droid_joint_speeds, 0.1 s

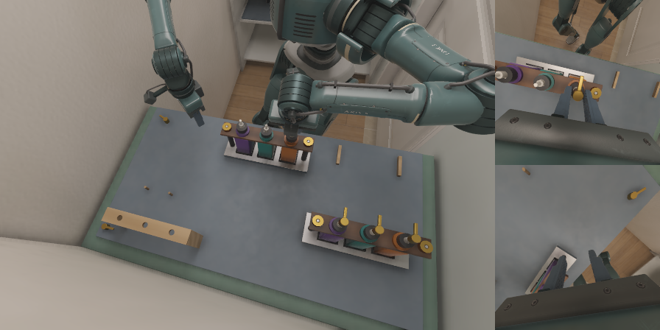R joints 108 9 -108 76 -69 80 68, 498 0 179, 0 0 -100, -9 -100 0, 42. L joints 128 63 -121 122 121 -85 89, 327 236 205, -21 -15 -97, -59 81 0, 23. Torso joints 427. Base. Camera 608 463 783, -19 -36 -91, -77 64 -9

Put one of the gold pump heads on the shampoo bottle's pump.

[-0.01, -0.01, 0.00, -0.02, 0.00, 0.00, -0.01, 0.62, 0.13, 0.00, 0.13, -0.06, 0.13, -0.18, 0.03, 0.70, 0.002, 0.000, 0.000, 0.00]
